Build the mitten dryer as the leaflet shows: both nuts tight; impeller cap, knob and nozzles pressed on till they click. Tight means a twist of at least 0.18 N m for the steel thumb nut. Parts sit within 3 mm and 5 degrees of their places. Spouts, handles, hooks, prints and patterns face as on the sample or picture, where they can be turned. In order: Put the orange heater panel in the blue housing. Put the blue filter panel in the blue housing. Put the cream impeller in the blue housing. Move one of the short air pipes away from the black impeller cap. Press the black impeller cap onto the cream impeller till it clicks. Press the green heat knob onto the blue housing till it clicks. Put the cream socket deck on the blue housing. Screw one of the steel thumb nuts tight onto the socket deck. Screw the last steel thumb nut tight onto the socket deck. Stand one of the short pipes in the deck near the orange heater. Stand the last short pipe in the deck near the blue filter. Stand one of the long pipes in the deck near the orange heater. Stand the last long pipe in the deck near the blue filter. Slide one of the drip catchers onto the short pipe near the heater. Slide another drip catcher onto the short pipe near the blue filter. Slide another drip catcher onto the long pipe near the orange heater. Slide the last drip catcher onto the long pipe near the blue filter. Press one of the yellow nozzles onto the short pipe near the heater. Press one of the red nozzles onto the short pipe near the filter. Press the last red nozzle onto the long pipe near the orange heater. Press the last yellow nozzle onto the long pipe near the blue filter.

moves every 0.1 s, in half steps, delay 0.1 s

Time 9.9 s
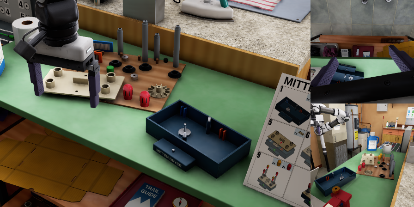C535 R458617425499600500405499531110e399578490

hold
B504499499
B513496495
B527493490
B540489486
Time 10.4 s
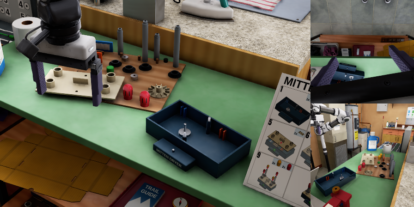C535 R460616427499600500405499532110e401578492

B550486482
B557483479
B561482478
B562482478
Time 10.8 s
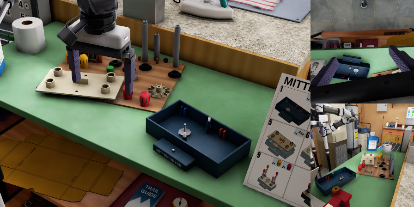C535 R477617440499600500407499537110e419578506

B559483479
B553485480
B545487484
B534491488
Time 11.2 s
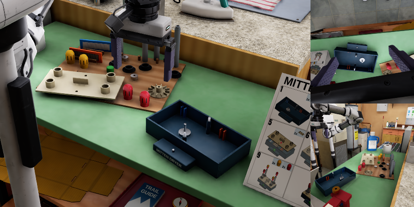C535 R496617453499600500410499543110e443578524

B520494493
hold
hold
hold
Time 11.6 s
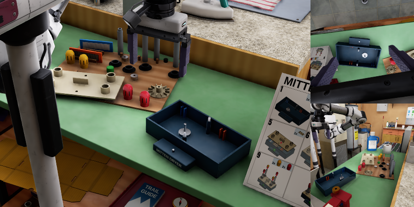C535 R502617457499600500410499544110e453578530

hold
hold
hold
hold
R494506516500500500460
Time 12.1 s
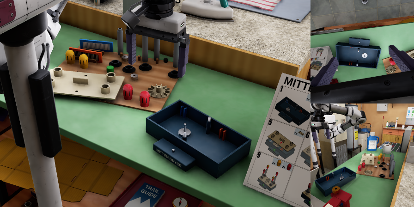C535 R502617457499600500410499544110e452578530

R485512535500496500460
R473520561500490500460
R464526580500482500460
R459532595500472500460
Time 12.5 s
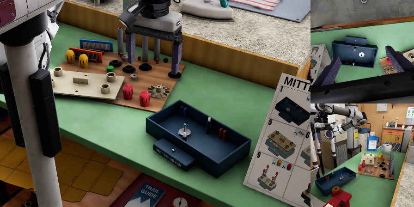C535 R499619464499600500409499542090e446582534

R457534600500464500460
R455534599500460500460e374524509
R455534599500460500460e368506492
R455534599501462501471
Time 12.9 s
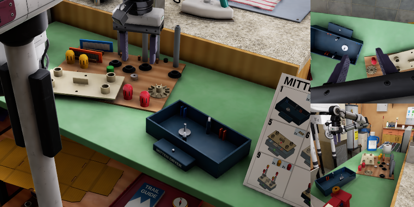C535 R491626484499600499402500519050e423590539

R458534599501462501500e396522485
R458536599501462501500e396504472
R457534600503460500500e402500466
R455534599503460500500e417510470
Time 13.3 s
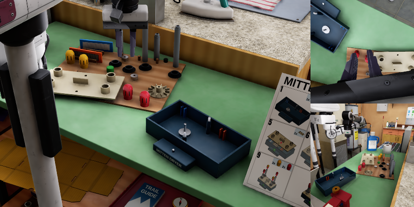C535 R482633504499600499400499491021e399593535

R456536598500462500500
R458536599500462500500
R457534600500462500500
R455534599501462501500
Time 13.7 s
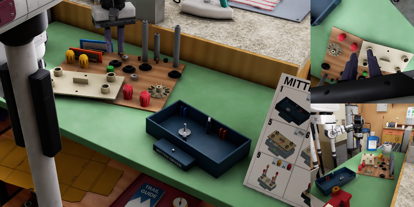C535 R473641525500600499407499464021e384597530

R456536598501462501500
R458536599501460501500
R458534599503460500500
R458534599503462500500
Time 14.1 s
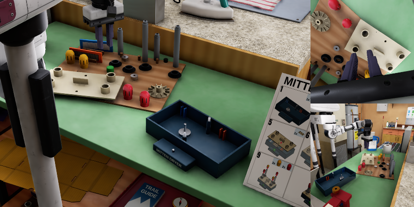C535 R464648545499600499421499439021e377601526

R456536598500462500500
R456536598500462500500
R458536599501462501500
R459536597501462501500
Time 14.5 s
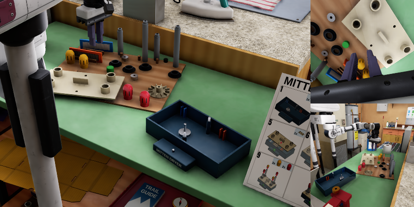C535 R455655566500600499441499420021e375605526

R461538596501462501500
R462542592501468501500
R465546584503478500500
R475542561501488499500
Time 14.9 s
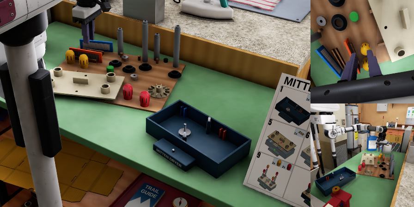C535 R446663586499600498464498407021e378609528

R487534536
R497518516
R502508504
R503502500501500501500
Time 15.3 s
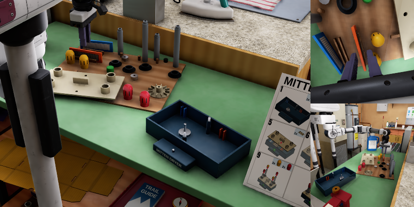C535 R442670595500600499469499405021e380613530

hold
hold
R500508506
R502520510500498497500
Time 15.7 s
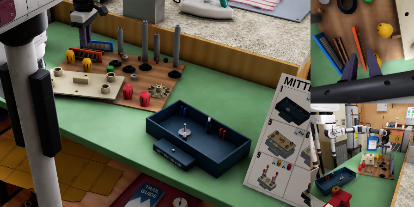C535 R442670595500600499469499405021e380613530

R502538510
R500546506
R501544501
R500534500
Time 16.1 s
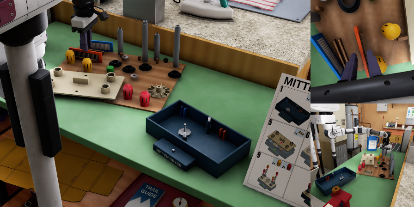C535 R443677597501600499470499405021e381616531

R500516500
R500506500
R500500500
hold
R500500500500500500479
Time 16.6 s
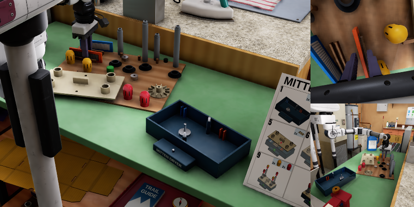C535 R443682597501600499470499405021e381618531

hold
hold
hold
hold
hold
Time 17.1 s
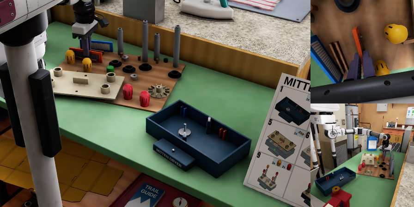C535 R443682597501600499470500405006e381618531

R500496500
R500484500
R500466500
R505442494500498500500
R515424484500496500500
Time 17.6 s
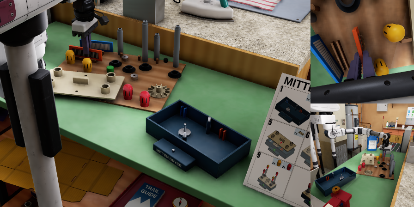C535 R443678597501600499470499405006e381617531

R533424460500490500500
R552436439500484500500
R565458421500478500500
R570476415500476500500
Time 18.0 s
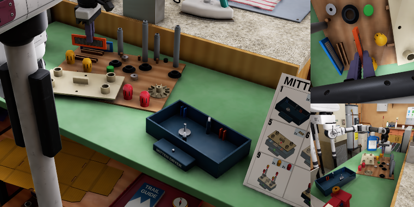C535 R449664589501600500476500403006e380609530

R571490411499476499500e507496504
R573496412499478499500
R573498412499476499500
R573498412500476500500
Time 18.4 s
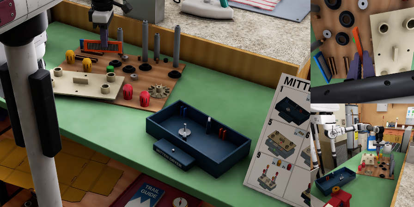C535 R463661571500600500493500400006e382606531

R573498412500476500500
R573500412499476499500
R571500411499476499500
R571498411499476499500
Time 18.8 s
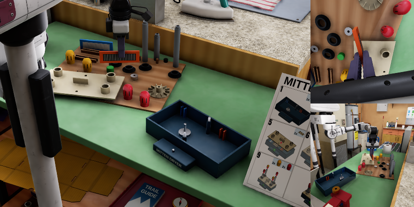C535 R478661553500600500510500401006e390604534

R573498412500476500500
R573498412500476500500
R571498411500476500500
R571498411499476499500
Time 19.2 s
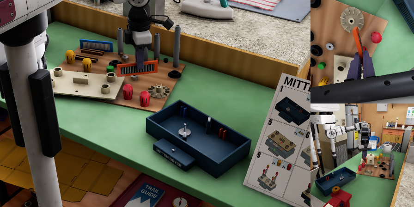C535 R493660534500600500527500404006e403600538

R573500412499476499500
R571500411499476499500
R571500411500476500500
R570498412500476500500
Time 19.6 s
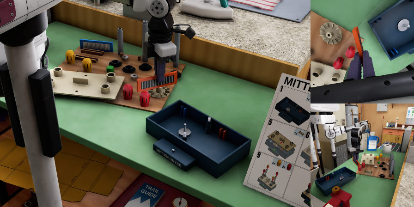C535 R508660516500600500543500410006e421597541

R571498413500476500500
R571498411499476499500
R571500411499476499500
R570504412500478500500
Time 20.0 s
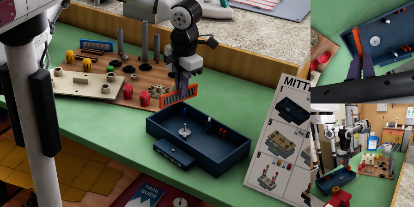C535 R522660497499600500558500419006e443594539

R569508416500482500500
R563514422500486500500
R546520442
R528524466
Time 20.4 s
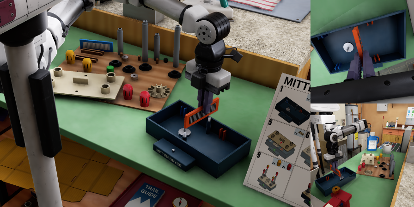C535 R536662480499600500569501427006e464593532

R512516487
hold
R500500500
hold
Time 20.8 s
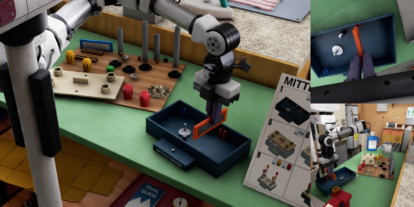C535 R540665475499600500569500428006e469595529

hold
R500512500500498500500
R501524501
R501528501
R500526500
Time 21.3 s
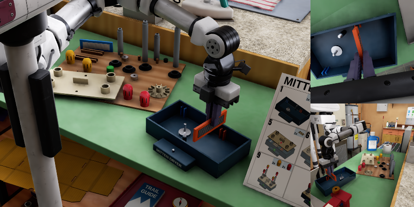C535 R540668475499600500570500429006e470596530

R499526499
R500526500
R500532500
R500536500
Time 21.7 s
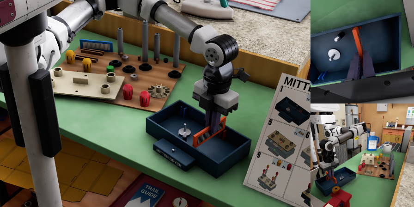C535 R540673475499600500570500429006e471598530

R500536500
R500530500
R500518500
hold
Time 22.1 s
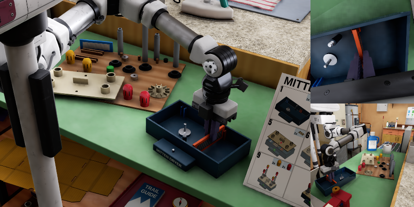C535 R540680475499600500570500429006e472602530

hold
R500500500500500500515
hold
hold
hold
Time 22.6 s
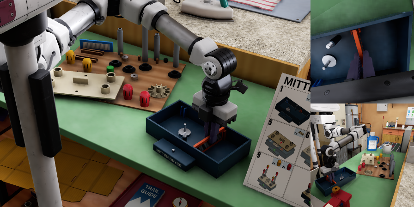C535 R541681475499600500570500429011e472602530

hold
hold
R500498500
R500484500
R497470503
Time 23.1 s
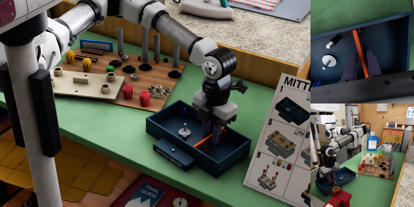C535 R540681475499600500570500429021e472602530

R488456519
R476452540500502500500
R460462563500508500500e431486530
R448476582500512500500e413494535
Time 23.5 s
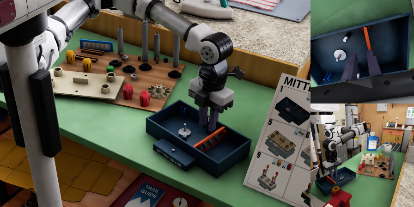C535 R537672481500600500569500428021e467598532

R440488591500516500500e403496534
R439492593500518500500e403500529
R440494591500520500500
R442496593500520500500
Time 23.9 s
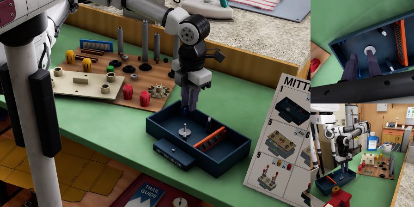C535 R525669499500600500560500420021e447597539

R441498594501520501500
R441498594501520501500
R442498593500520500500
R440498591500520500500
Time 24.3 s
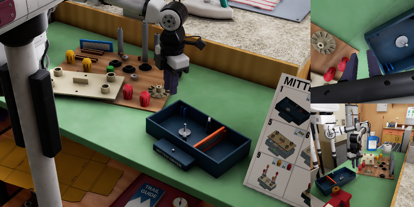C535 R513669519500600500548500412021e428598541

R439498593500520500500
R441496594501518501500
R441496594501518501500
R440498591500520500500e441516491
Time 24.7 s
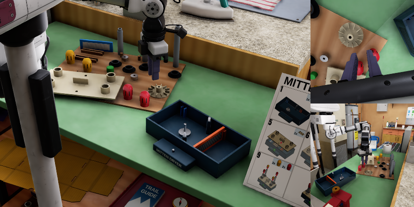C535 R500668538500600500535500407021e412599540

R440498591500520500500e447518490
R441498594501520501500
R441498594501520501500
R439498593500520500500
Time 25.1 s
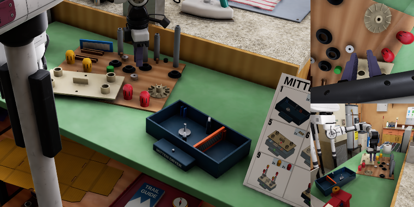C535 R488667557500600499522499402021e401602538

R439498593500520500500
R439496593501520501500
R440498591501520501500
R440498591500520500500
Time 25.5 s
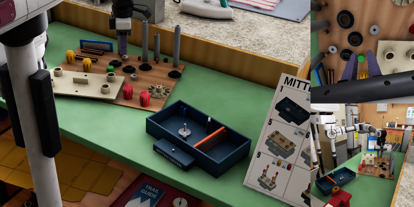C535 R476667577501600499507499400021e395604537

R440498591500518500500
R439498593503518500500
R442498593503520500500
R440502591501520501500
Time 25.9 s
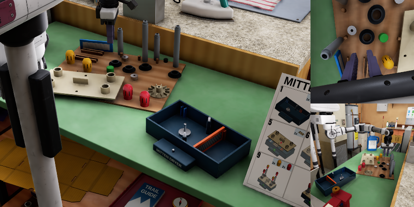C535 R463666596501600499494499400021e394606537

R443508588499516501500
R448514580500510500500
R464520559
R477522535501502501500
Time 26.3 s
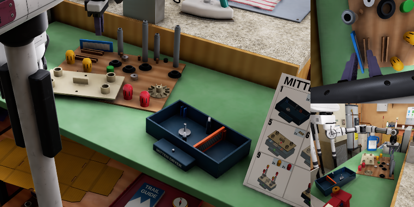C535 R452668613502600499484499401021e400609539

R491514516
hold
hold
R501500499
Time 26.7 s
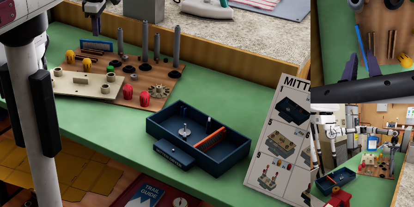C535 R450670617501600499483499401021e403611540

R500502500
R500512500
R501524499
R501538499
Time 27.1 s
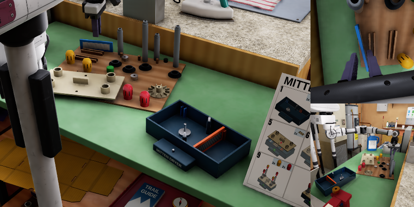C535 R450672617501600499484499401021e403612540

R500546500
R500544500
R500532500
R500516500
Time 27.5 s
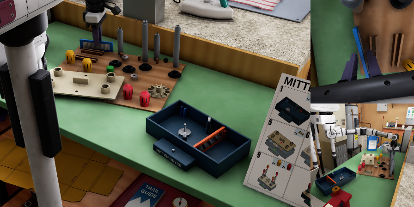C535 R450680617501600499484499401021e403616540

hold
hold
hold
R500500500500500500479
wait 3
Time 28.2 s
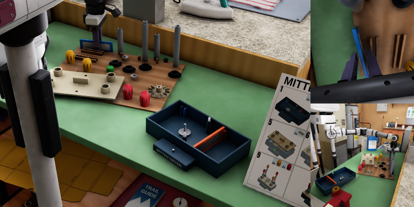C535 R450682617501600499484499401021e403617540

hold
hold
R500492500
R500476500
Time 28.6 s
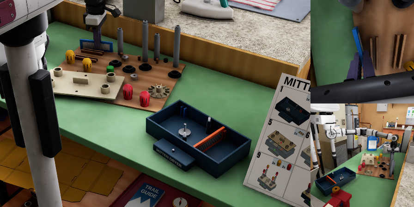C535 R450682617501600499484499401006e403617540

R500452500
R500428500
R503408497
R506396490
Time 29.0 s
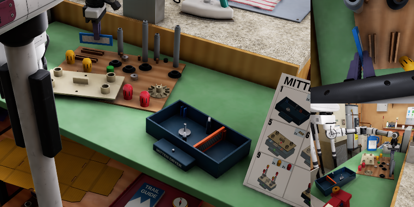C535 R450673617501600499484500401006e402612540

R519406469500498500500
R535430440500496500500
R546462418500492500500
R554486406499484499500
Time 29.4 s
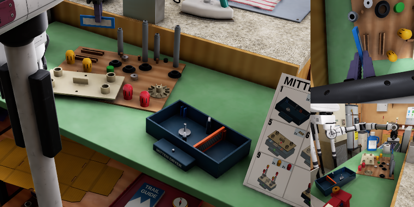C535 R454654610501600500485500401006e400602538

R558502402499478499500
R558508402499474499500
R556510400499474499500
R556510400499472499500
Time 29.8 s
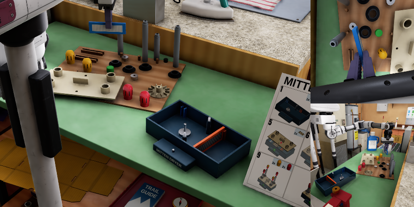C535 R465653590501600500499500400006e393598535

R558508399500472500500
R558506402500474500500
R558506402499474499500e514494505
R558508402499474499500
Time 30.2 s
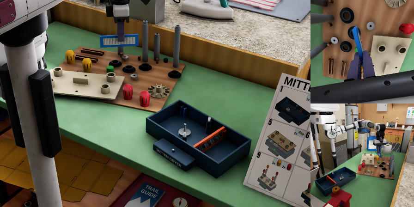C535 R477655569500600500518500402006e393595534

R556508400499472499500
R556508400499472499500
R558506402499474499500
R556508403499474501500
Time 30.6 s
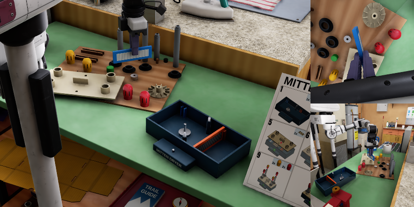C535 R488657549501600500537500407006e399593535

R555508402499472501500
R556506400500472500500
R556506400499474499500
R556508400499474499500e573514514
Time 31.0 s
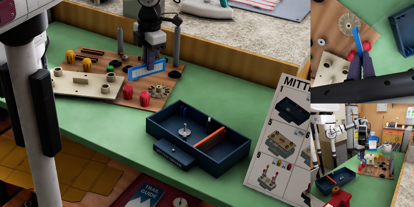C535 R500658528499600500554500416006e411589537

R554512403500474500500e579522514
R552518408500478500500
R542522425500486500500
R527528452
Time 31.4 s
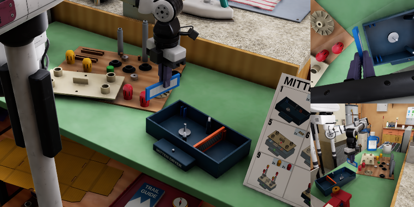C535 R511661508499600500568501427006e427591539

R511526478499498499500
R504514493
hold
hold
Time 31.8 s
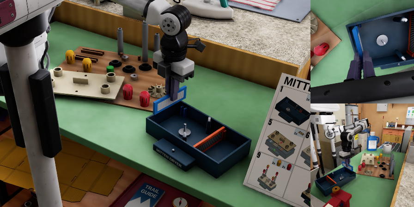C535 R515665501500600500570500429006e434592539

R500512500
R500524500
R500530500501498501500
R500526500
